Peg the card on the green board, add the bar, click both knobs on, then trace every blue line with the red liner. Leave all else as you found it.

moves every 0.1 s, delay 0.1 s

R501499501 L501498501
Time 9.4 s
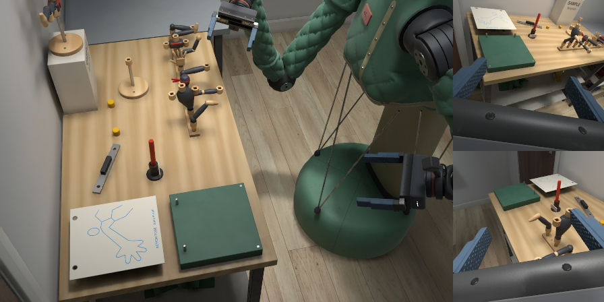C549 R503713536477524406404480518110e558813619 L574707407411533530530494595110e698785419

R501497501 L501496501
R501491501e500492499 L501491501e499492499
R501484501e501484499 L501484502e500485500
R501477502e499479499 L501477502e500479499
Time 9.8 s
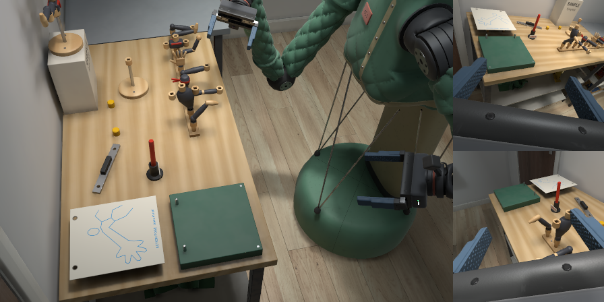C549 R503709536477524406404480518110e558810619 L574704407411533531530494595110e697782419

R501473502e495477498 L501472502e498476495
R501473501e495476498 L501472501e498476495
R501477501e499478498 L501476501e499478499
R501478501e500479499 L501478501e500479500
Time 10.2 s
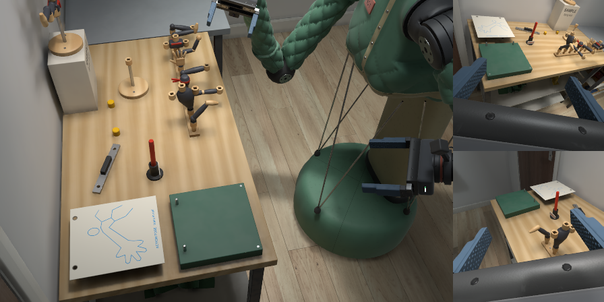C549 R503700536477524406404481518110e556802619 L574694407411533531530494595110e697774417

R501478502e500479499 L501478501e500479500
R501478502e500479499 L501478501e499479500
R500478501e500479499 L501478502e499479500
R500478501e500479499 L500478502e500479500
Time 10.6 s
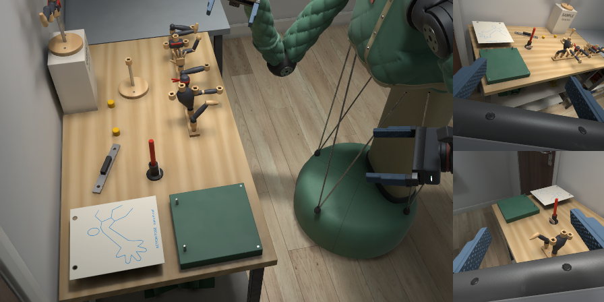C549 R503690536477524406404480518110e556791619 L574684407411533531530494595110e697763417

R501479502e501480499 L501479501e500479500
R501481502e504481500 L501481501e500481502
R501489501e506487501 L501488501e501487504
R501495501
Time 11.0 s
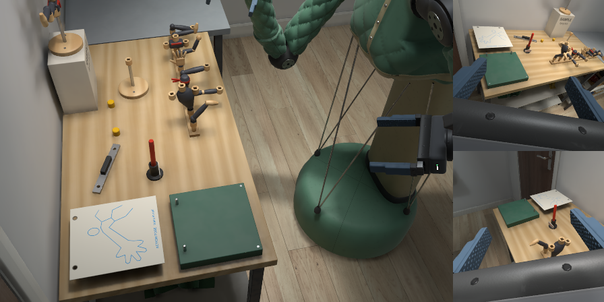C549 R503683536477524406404480518110e558783619 L574677407411533531530494595110e698755419

hold
hold
hold
hold
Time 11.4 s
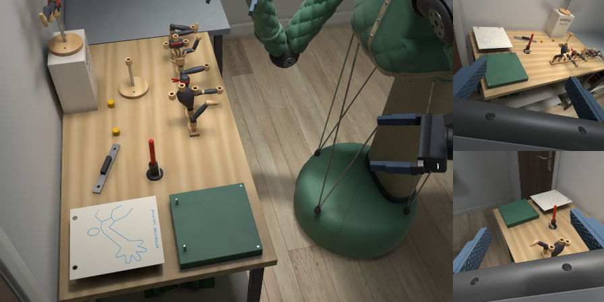C549 R503683536477524406404481518110e558783619 L574677406411533531530494595110e698755419

B500502500
B500509500
B500521500
B500532500
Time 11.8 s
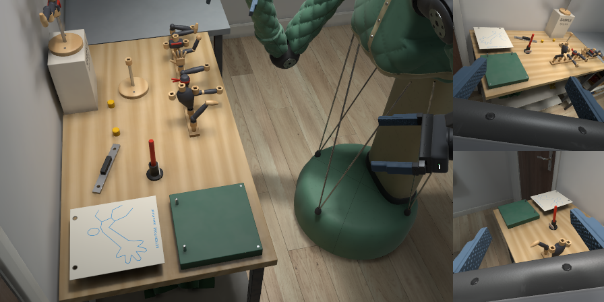C549 R503683534477524406404481519110e558783618 L575676405411533530530495595110e698755417

B500539499
L502499499 B500543499
B500541500
B500537500
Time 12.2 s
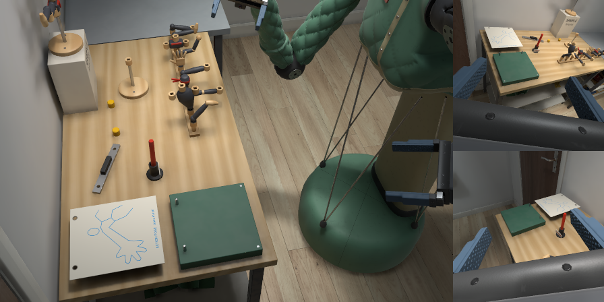C549 R508683514477524406404480518110e563783598 L579677385411533531531494595110e702755398

B500528500
B500517500
hold
hold
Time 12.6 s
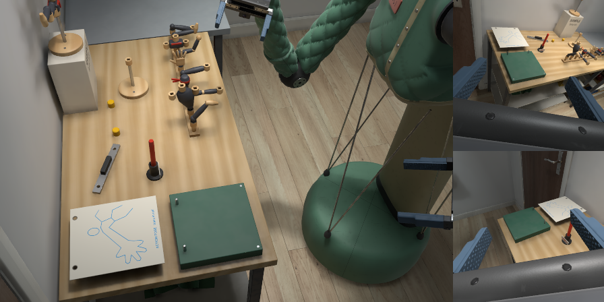C549 R509683507477524406404480519110e565783591 L580677378411533531531494595110e704755389

hold
hold
hold
hold
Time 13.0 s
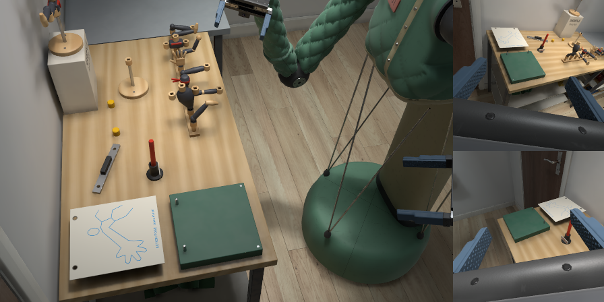C549 R509683508477524406404481519110e565783591 L580677378411533531531494595110e704755390

hold
hold
L501498502
L500498502
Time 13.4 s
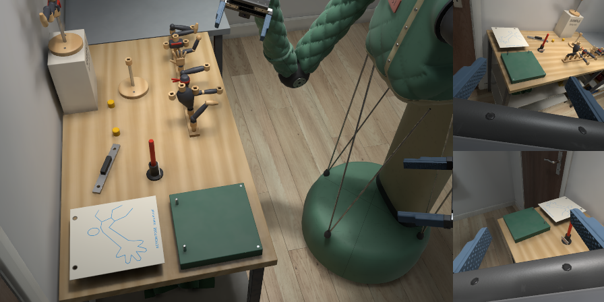C549 R509683507477524406404481519110e565783590 L580677378411533531531494595110e704755390

L498497503501501501500
L495495506502503502500
L492493510504504503500e494499495
L488491513505505503500e493497492
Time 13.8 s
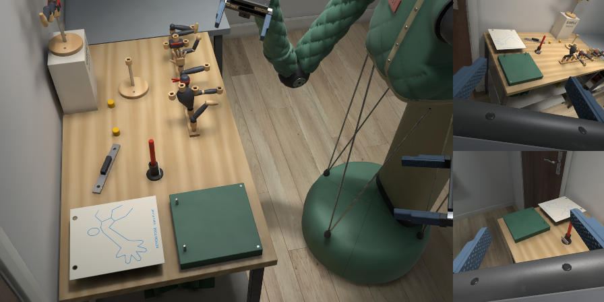C549 R509683507477524406404481519110e565783590 L578676380411530535534492594110e702755389

L486488516507506504500e490497491
L483486518508507505500e487498491
L481484521510508506500e486498489
L480482523512510506500e484497488
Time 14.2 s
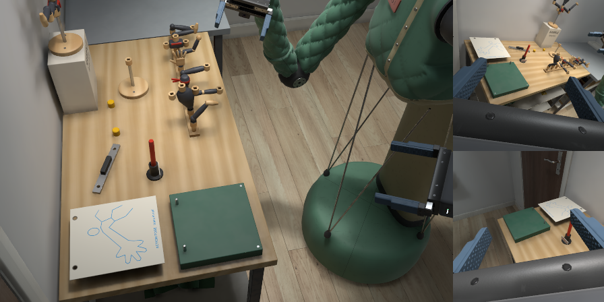C549 R509683507477524406404481519110e565783591 L572671386413521545543485589110e699754386

L479480524513510506500e482496487
L478478525515511506500e480495486
L478477525517511505500e479494485
L477476525518511504500e477493484
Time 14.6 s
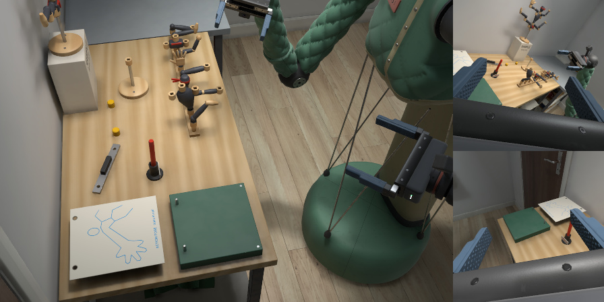C549 R509683507477524406404481519110e565783590 L560662397422500562559469574110e689752379

L476475524520511503500e476492484
L475475522522511501500e476491483
L474475521523511500500e475489483
L472476519524511498500e474488483
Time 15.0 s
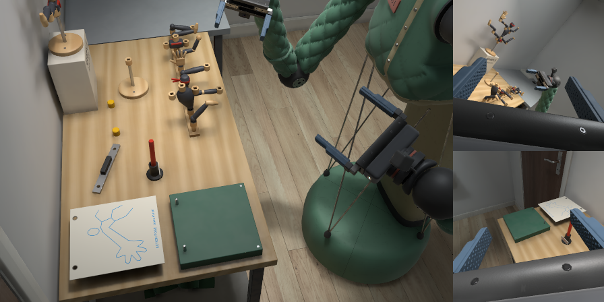C549 R509683507477524406404481519110e565783590 L551653405432480571570453554110e682749373

L468479516525510495500e474486482
L465483513526509492500e474484482
L462488510526508490500e475483482
L459493507526506487500e476482483
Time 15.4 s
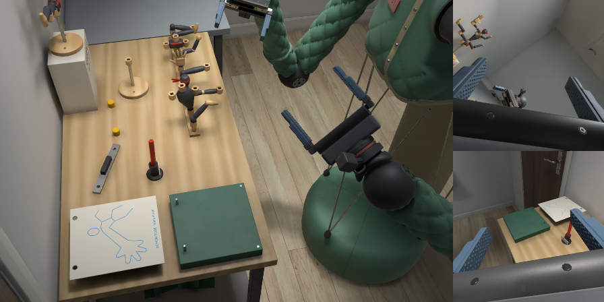C549 R509683507477524406404481519110e565783590 L536646411440459569570432521110e672742365

L455499503526504485500e476481484
L452504499524500484500e476482486
L451507494521496486500e475487489
L454507491517493488500e473491492
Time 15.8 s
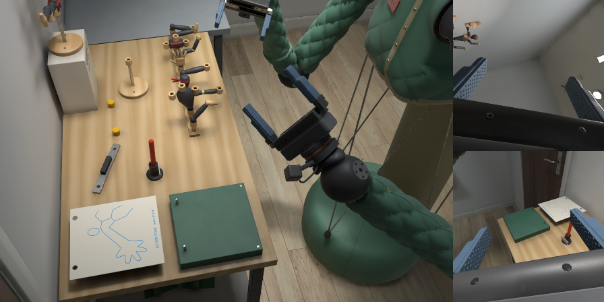C549 R509683507477524406404481519110e565783590 L515646411432450554554416490110e662734358

L455508489514490489500e472493494
L457510489511489489500
L458514490510489487500
L458518490509489486500
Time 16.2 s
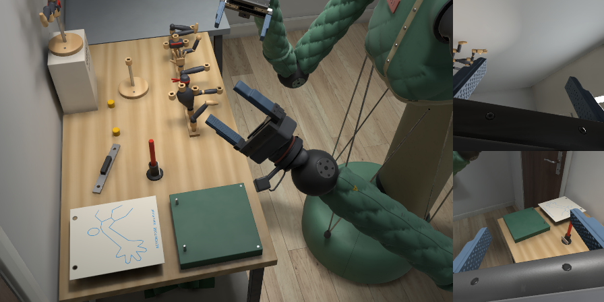C549 R509683507477524406404481519110e564783590 L495651406418454534541411479110e651731355

L461521492507489485500e474491496
L463526493506489484500
L466529495505490484500
L470530496503490483500e476488496
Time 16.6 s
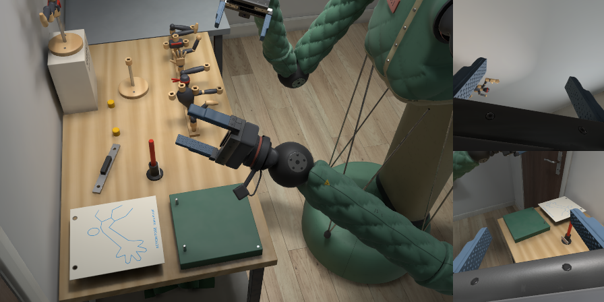C549 R509683507477524406404481519110e564783590 L478662402406471516524407474110e640727353

L473532496502491482500e477487496
L477534497502492482500
L480535497501492481500
L484535497499492481500
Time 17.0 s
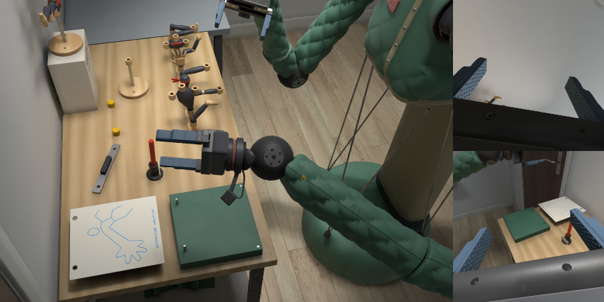C549 R509683507477524406404481519110e564783590 L466678400400496503503404472110e631721352

L488535498499492481500
L492534498498493482500e481488499
L495532497498494483500e483486498
L498529497497495483500e484486498
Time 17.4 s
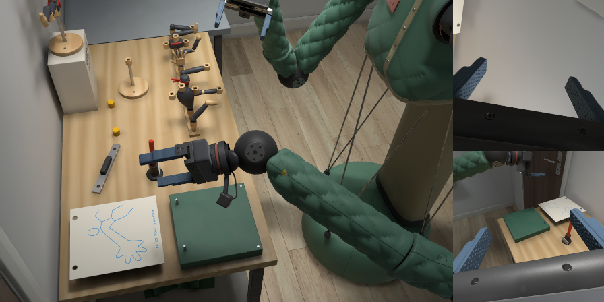C549 R509683507477524406404481519110e565783590 L461695398404526491478406473110e623714350

L500528497497495483500e484489499
L502525497497495484500e484490500
L504523497497496486500e487491500
L505520497497497487500e488491500
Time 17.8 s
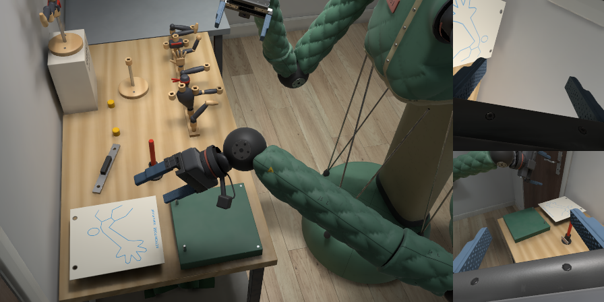C549 R509683507477524406404481519110e565783590 L461707396413547482458413475110e618708349

L506518497498497488500e489492500
L507515497498497488500e490493500
L507512497497497490500e490494501
L506511498497498491500e491495501
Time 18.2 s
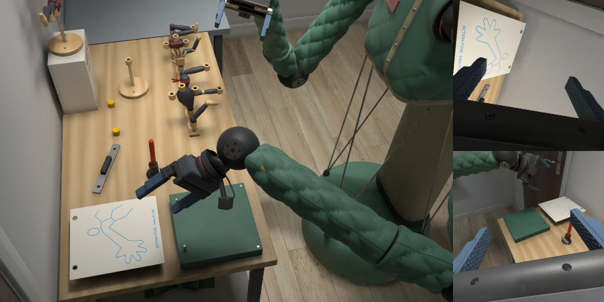C549 R509683507477524406404480519110e565783590 L463714395422559478446419475110e616705348

L506509499498498492500e493496500
L505506499499498494500e493498501
L504504499499499496500e495499501
L503502500499500497500
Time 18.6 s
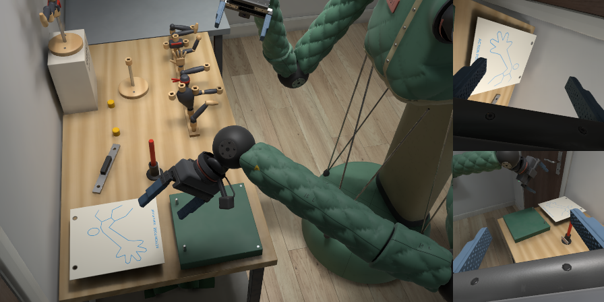C549 R509683507477524406404481519110e565783590 L466718393429566474439425476110e613702348

hold
L502498501
hold
L501498501
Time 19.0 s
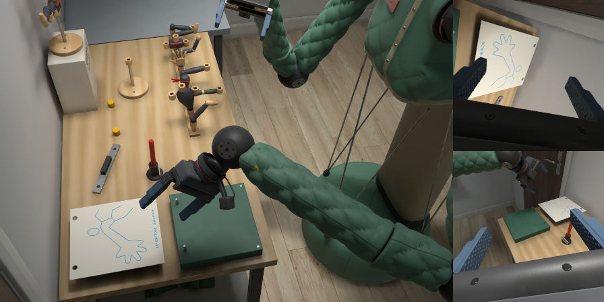C549 R509683507477524406404481519110e565783590 L466719393430567474438426476110e613702348

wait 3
L501497502
hold
L502497502
hold
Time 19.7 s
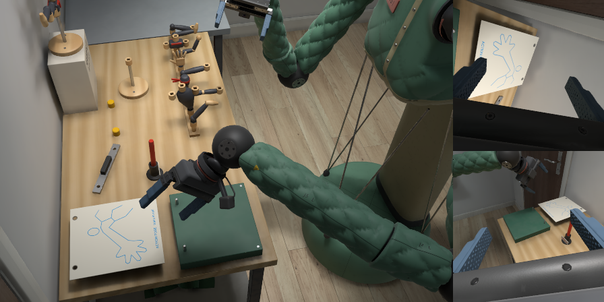C549 R509683507477524406404481519110e565783590 L466719393430567474438426476110e613702348

hold
hold
L499503504500500501500
L497509507499501502500
L494518512498503504500
